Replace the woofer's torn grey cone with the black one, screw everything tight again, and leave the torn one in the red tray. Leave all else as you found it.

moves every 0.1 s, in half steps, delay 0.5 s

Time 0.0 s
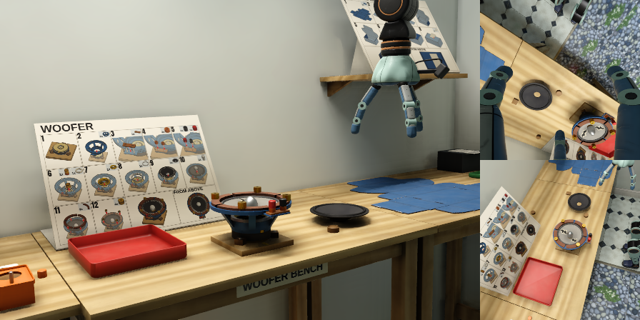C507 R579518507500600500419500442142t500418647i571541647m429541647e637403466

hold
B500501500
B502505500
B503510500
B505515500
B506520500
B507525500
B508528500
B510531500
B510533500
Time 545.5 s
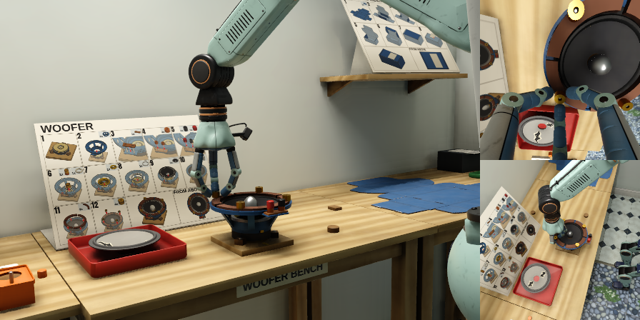C507 R484549510500600499524499403022t500480646i516509646m483509646e544436470

hold
Rt500505500i496498500m504498500
hold
Ri496498500m504498500
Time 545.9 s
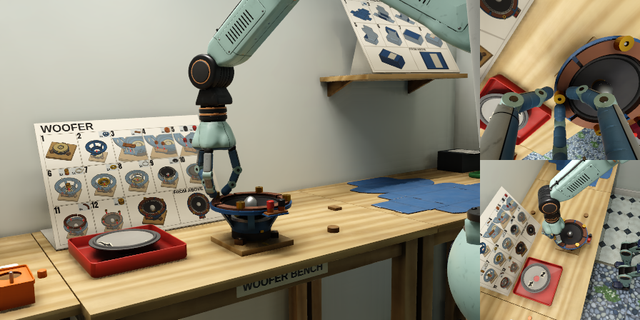C507 R484549510500600500572500430022t500480646i516509646m483509646e544436470

Rt500505500i496498500m504498500
R500500500499508498500t500499500i496498500m501500500
R500500500500544500500t500501500i499500500
R500500500500582500500t500504498i496497497m505497497
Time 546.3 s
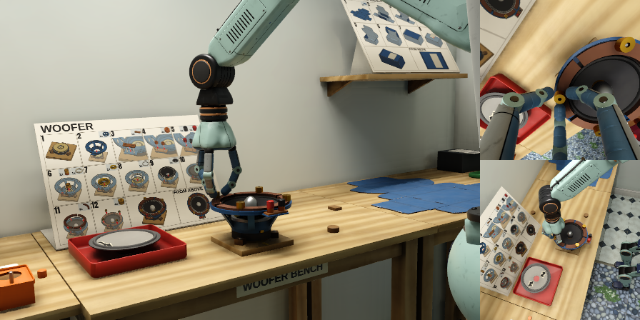C507 R484549510499600500572500431019t500483646i515509647m485509646e544436470

R500500500500598500500t500508497i492495495m509494495
R499500498500602500500t500509495i488494493m512492493
R499500498500604500500t500508496i489495494
R500500500500604500500
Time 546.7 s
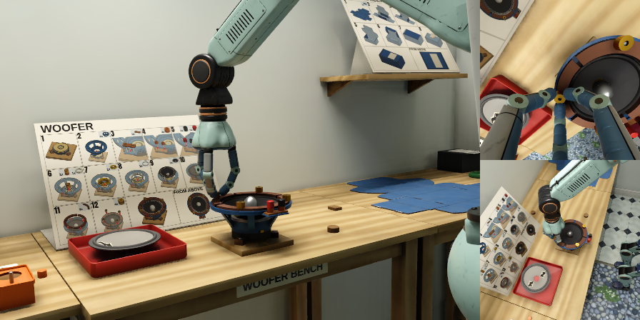C507 R484549510500600500567500426014t500484647i512507647m487508647e544436470

R498500501500602500500m510492494
R498500501500604500500i489496494
R500498500500602500500
R500498500500602500500
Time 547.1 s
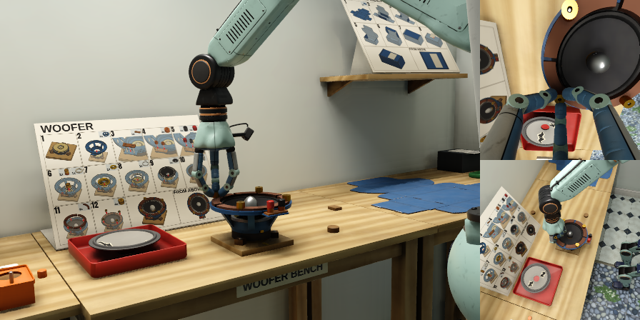C507 R484549509500600500498500400011t500487646i512505646m488508646e544436470

R499500503501602502500
R499500503501602502500
R501498502498604501500
R501500502498606501500
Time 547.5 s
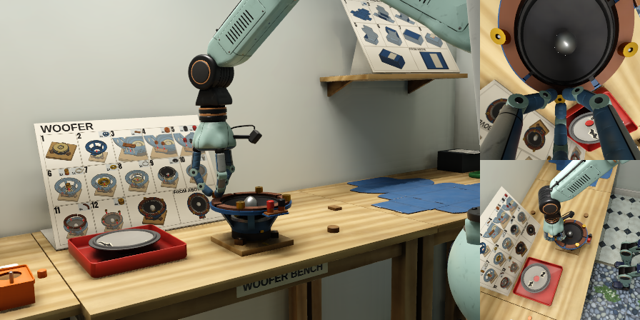C507 R484549509500600500428500430011t500487646i512505646m488508646e544436470

R501500502500604500500i488497494
R501500502500602500500
R501500502500602500500
R501500502500602500500
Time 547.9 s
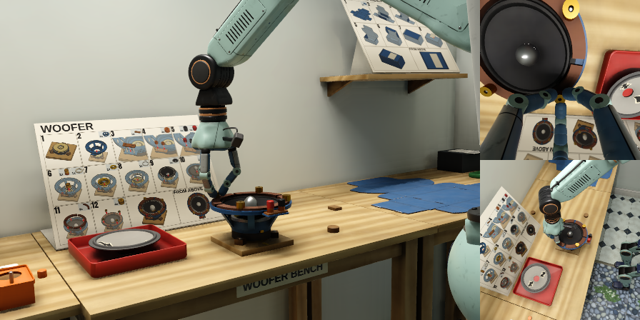C507 R484549509500600500400500501011t500487646i512506646m488508646e544436470

R501500502500604500500
R503500501500604500500
R503500501501602502500
R503500501501604502500
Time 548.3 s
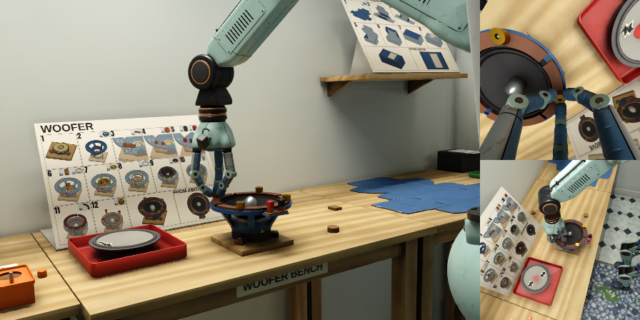C507 R484549509500600500431500572011t500487646i512506646m488508646e544436470

R503500501500604500500
R502500499500604500500
R502500499500604500500
R502500499500604500500
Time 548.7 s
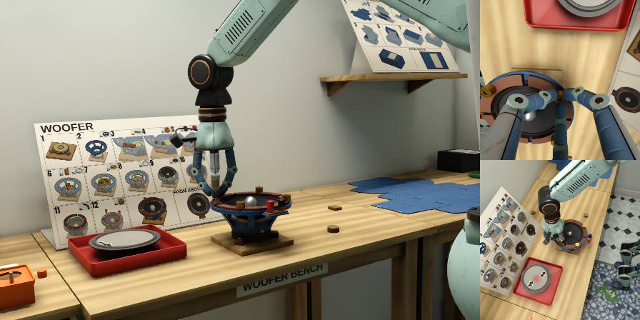C507 R484549509500600500502500600011t500487646i512506646m488508646e544436470

R500500500500604500500
R500500500500604500500
R500500500500602500500
R500500500501596502500
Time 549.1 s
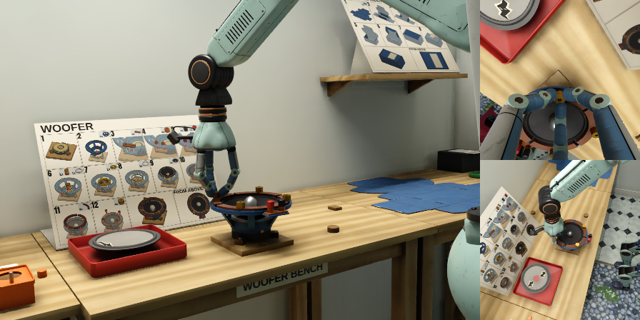C507 R484549509500600500572500570011t500487646i512506646m488508646e544436470

R500498500501560502500
R500498500500520500500
Rt500506497i490498496m508493495
R500500500t500505498i492499497m506494496
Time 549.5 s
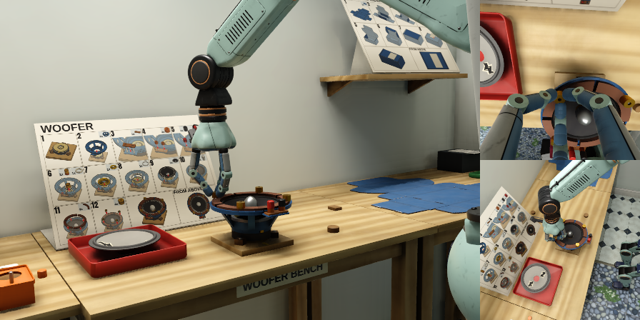C507 R484549510500600500600500498011t500487646i512506646m488508646e544436470

Rt500504498i494499498m505495497
Rt500501499i498499499m502498499
Rt500499500i501500500m500501500
Rt500497500i503501500m498502500
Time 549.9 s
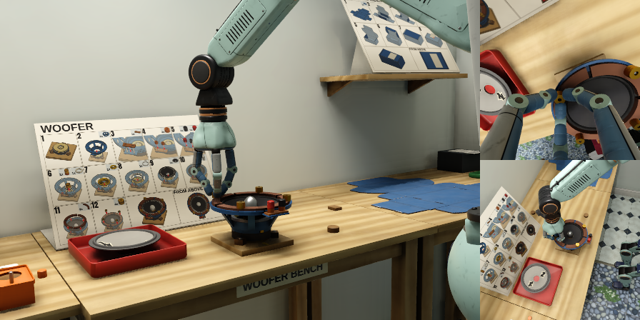C507 R484549510500600500593500462011t500487646i512506646m488508646e544436470

Rt500497500i503502500m497502500
hold
Rt500498500
Rt500498500i502501500m499500500
R500500500500494500500
R500500500500456500500i501501500
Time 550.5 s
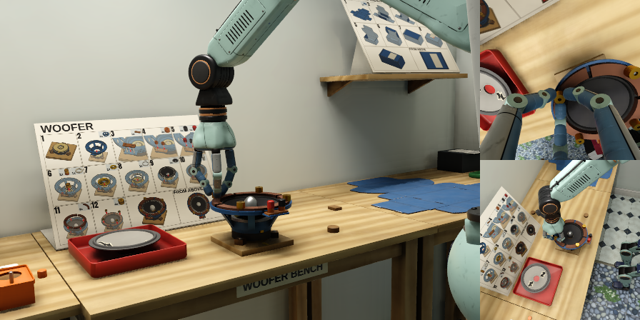C507 R484549510500600500593500463015t500485646i513507646m486509647e544436470

R500500500500418500500m499500500
R500500500500400500500
R500500500500398500500
R500500500500396500500
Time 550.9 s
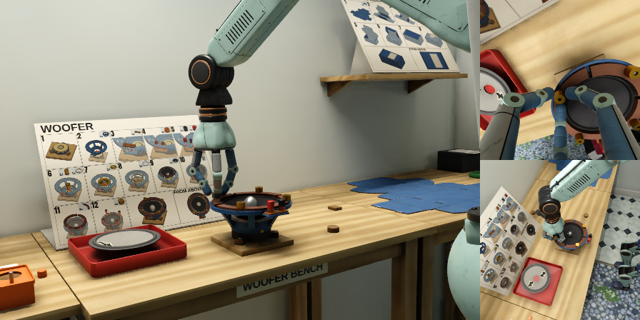C507 R484549509500600500593500463021t500482646i516509646m484510647e544436470

R500500500500396500500
R500500500500398500500
R500500500500398500500
R500500500501398497500
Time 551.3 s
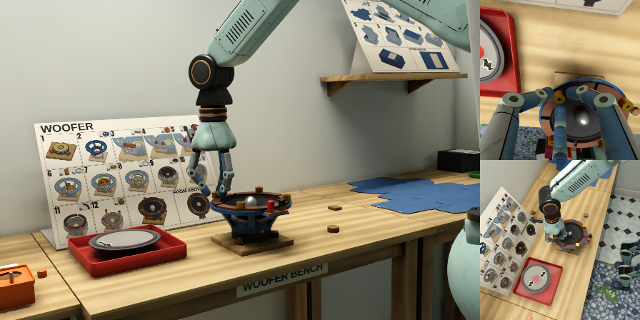C507 R484549509500600500597500523022t500481646i516509646m483510647e544436470

R500500500501396497500
R500500500500398500500
R500500500500398500500
R500500500500398500500
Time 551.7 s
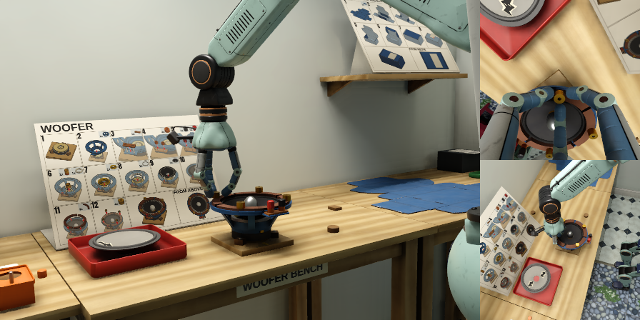C507 R484549509500600500552500585022t500481646i516509646m483510647e544436470

R500500500499396498500
R500500500499396498500
R500500500500398500500
R500500500500396500500
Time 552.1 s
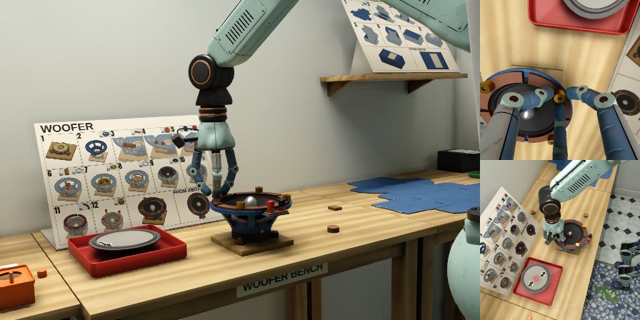C507 R484549509500600500477500597022t500481646i516509646m483510647e544436470

R500500500500396500500
R500500500500396500500
R500500500500398500500
R500500500502398499500
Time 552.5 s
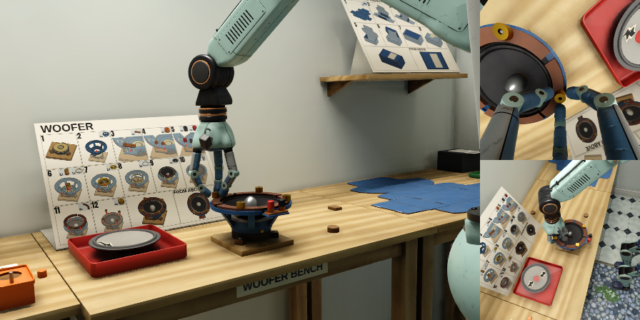C507 R484549509500600500415500552022t500481646i516509646m483510647e544436470

R500500500502398499500
R500500500499398498500
R500500500499396498500
R500500500500396500500
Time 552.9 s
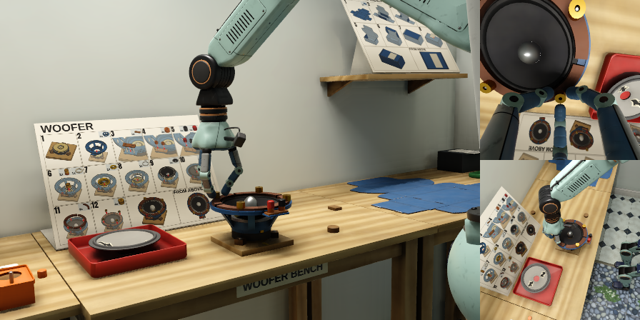C507 R484549509500600500403499476022t500481646i516509646m483510647e544436470

R500500500500398500500
R500500500500398500500
R500500500500396500500
R500500500500398500500
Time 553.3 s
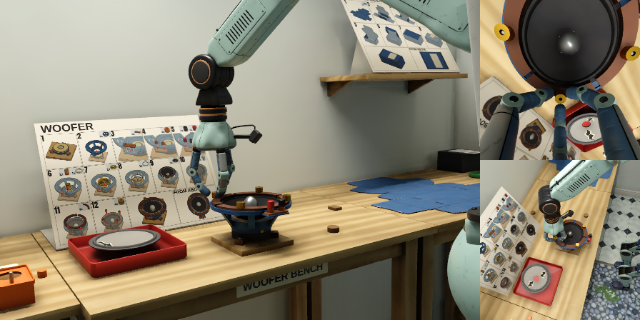C507 R484549509500600499448500414022t500481646i516509646m483510647e544436470

R500500500500404500500
R500500500501440502500
R500500500501478502500
hold
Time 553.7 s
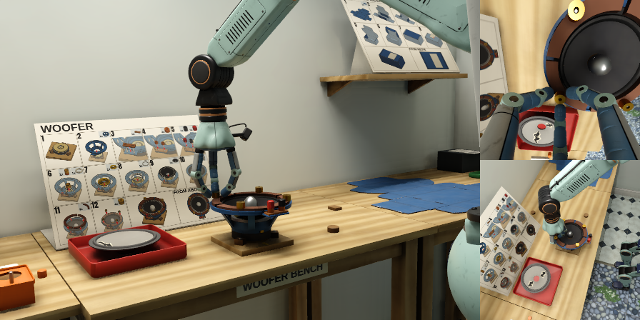C507 R484549509500600499524499403022t500481646i516509646m483510647e544436470

hold
Rt500504500i496498500m504497500
hold
Rt500504500i496498500m504497500
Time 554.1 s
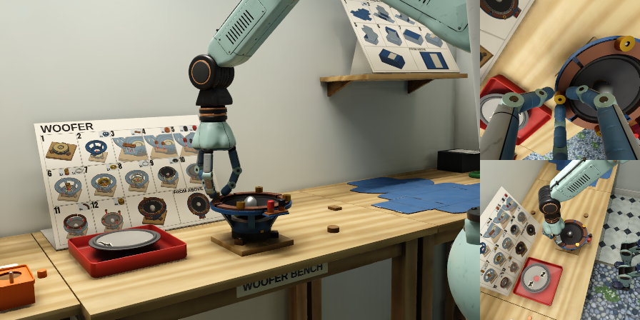C507 R484549509500600500572500430022t500481646i516509646m483510647e544436470

Rt500504500i496498500m505497500
R500500500500508500500t500500501i496498500m500500499
R500500500500544500500i499500500m502499499
R500500500500582500500t500503498i496497497m506497497
R500500500500600500500t500507496i492495495m510494495
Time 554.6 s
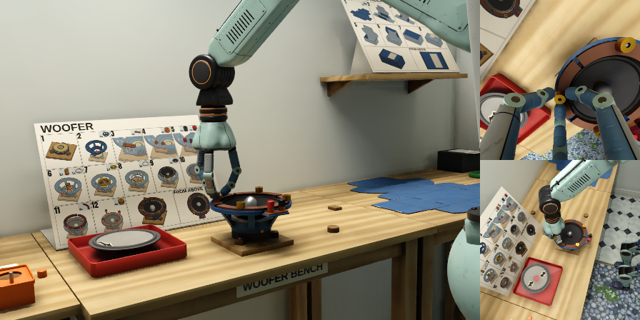C507 R484549509500600500572500431017t500484646i514508647m485508647e544436470

R500500500500604500500t500509495i489494493m512492493
R498500501500604500500t500508496i488496494m511492494
R498500501500604500500t500507497
R500498500500602500500
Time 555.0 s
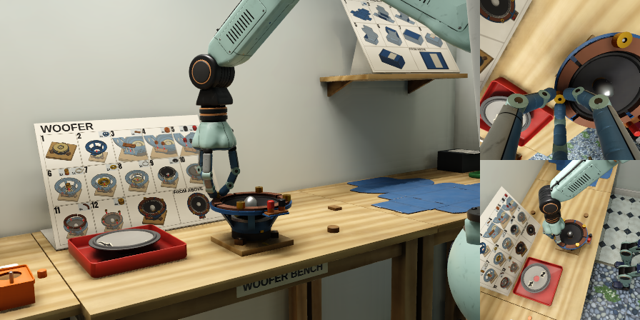C507 R484549509500600500562500421014t500484647i512507647m486508647e544436470

R500498500500602500500
R498500501500604500500
R498500501501604502500
R500498500501602502500
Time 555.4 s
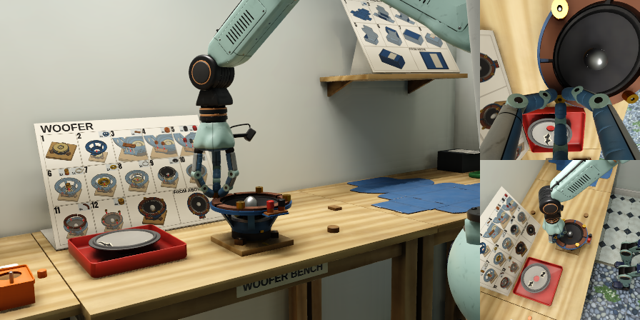C507 R484550509500600500489500401011t500487646i512505646m488508646e544436470

R500500500498604501500
R499500503498604501500
R501500502500604500500i488498495
R501500502500604500500
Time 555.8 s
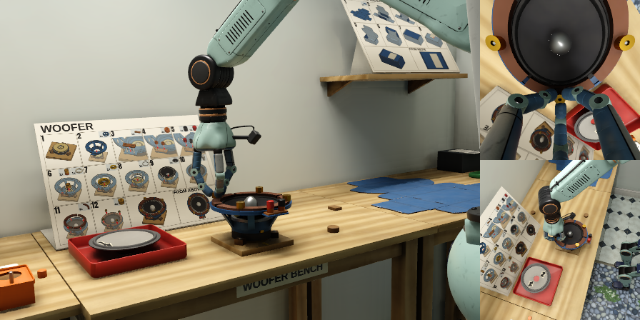C507 R484550509501600500422500438011t500487646i512505646m488508646e544436470

R501500502500602500500
R501500502501602502500
R501500502501604502500
R501500502500604500500
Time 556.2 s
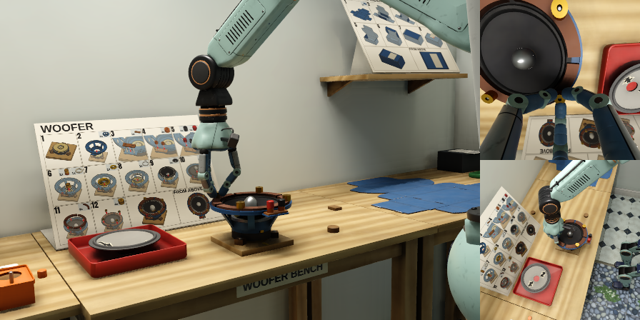C507 R484550509500600500401500511011t500486646i512505646m489508646e544436470

R501500502500604500500
R503500501500604500500
R502500499500602500500
R502500499500602500500
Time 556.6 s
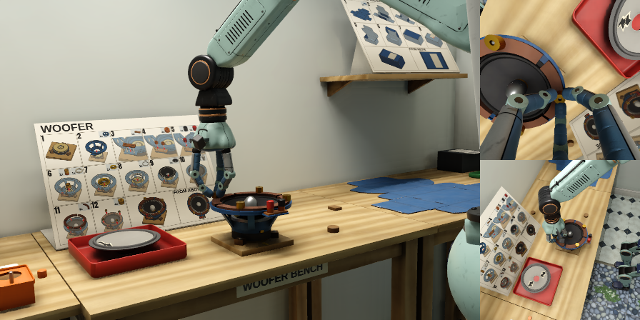C507 R484550509500600500438500578011t500486646i512505646m489508646e544436470

R502500499501604502500i487498494m510492494
R501500502501604502500
R502500499500604500500
R502500499498604501500
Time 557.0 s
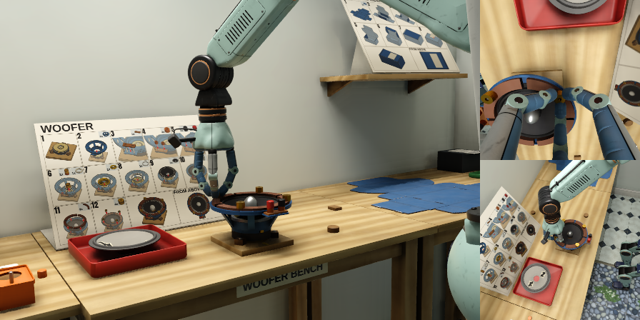C507 R484550509500600500512500599011t500486646i512505646m488508646e544436470

R500500500500604500500
R500500500500602500500
R500500500500596500500
R500500500500562500500
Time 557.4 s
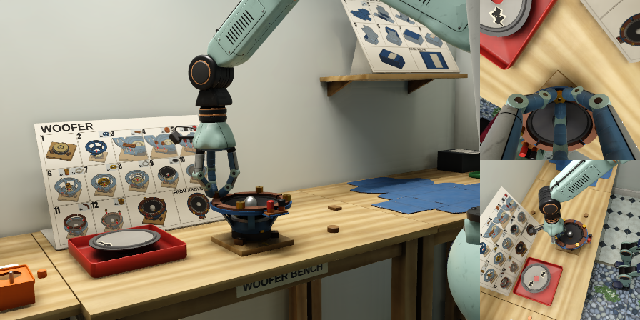C507 R484550510500600500578500562011t500486646i512505646m488507646e544436470

hold
Rt500505497i490499495m510493494
Rt500504498i492500496m509494495
Rt500503499i494500498m507496497
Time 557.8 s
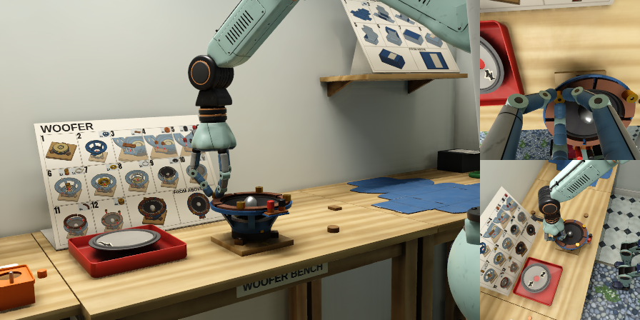C507 R484550510500600500599500489011t500486646i511506646m488507647e544436470

Rt500501500i498500499m502498499
Rt500499500i501500500m499500500
Rt500497500i502501500m497501500
R500500500t500496500i503502500m497502500
hold
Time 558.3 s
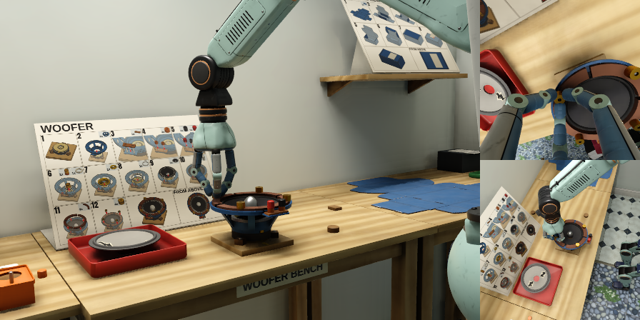C507 R484550509500600500593500463012t500486646i512506646m487508647e544436470

Ri503502500m498501500
Rt500499500
R500500500500494500500t500499500
R500500500500458500500i501501500
R500500500500418500500
R500500500500400500500
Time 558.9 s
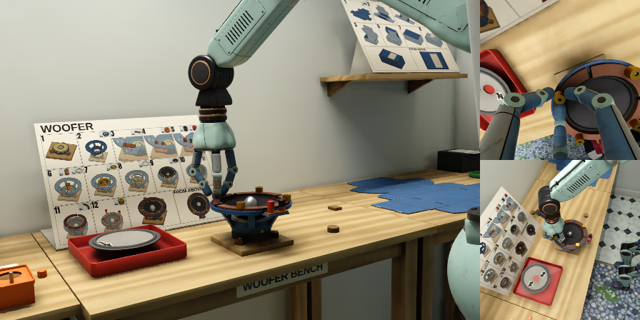C507 R484550510500600500593500463020t500482646i515508646m484510647e544436470

R500500500500396500500
R500500500500398500500
R500500500500396500500
R500500500500396500500
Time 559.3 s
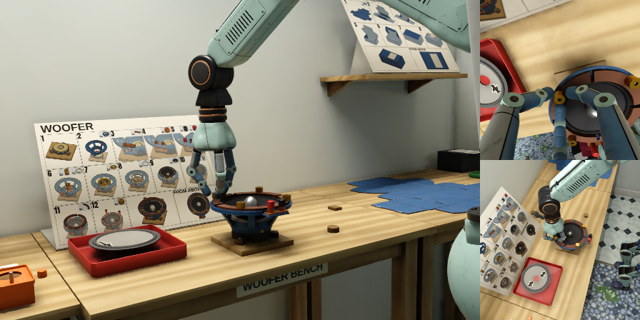C507 R484550510500600500599500484022t500481646i517509646m483510647e544436470

R500500500500396500500
R500500500500398500500
R500500500500396500500
R500500500500396500500
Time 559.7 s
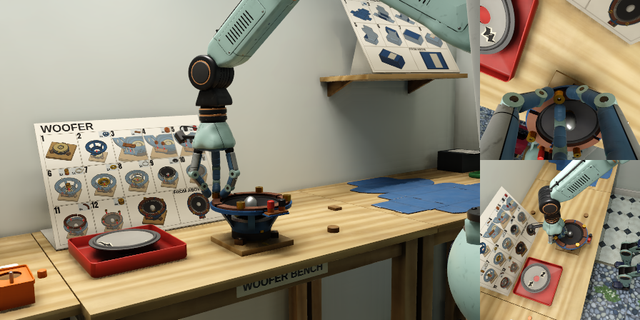C507 R484550510500600500581500558022t500481646i517509646m483510647e544436470

R500500500500396500500
R500500500501398497500
R500500500501398497500
R500500500500396500500
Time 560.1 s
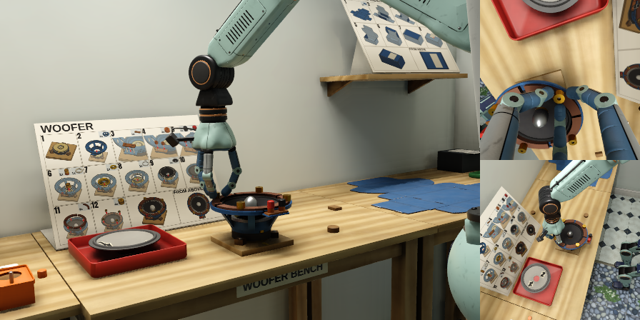C507 R484550510500600500516500599022t500481646i517509646m483510647e544436470

R500500500500396500500
R500500500500396500500
R500500500499396498500
R500500500499398498500
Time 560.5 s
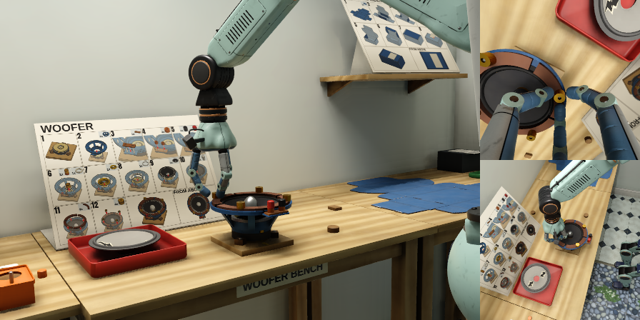C507 R484550510500600500441500581022t500481646i517509646m483510647e544436470

R500500500500396500500
R500500500500398500500
R500500500500398500500
R500500500500398500500
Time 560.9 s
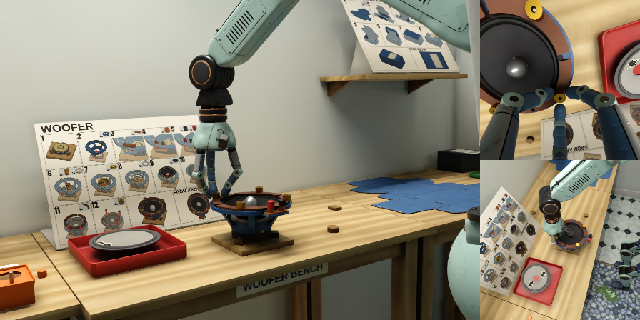C507 R484550509500600500401500515023t500481646i517509646m483510647e544436470

R500500500502398499500
R500500500502396499500
R500500500500396500500
R500500500500396500500
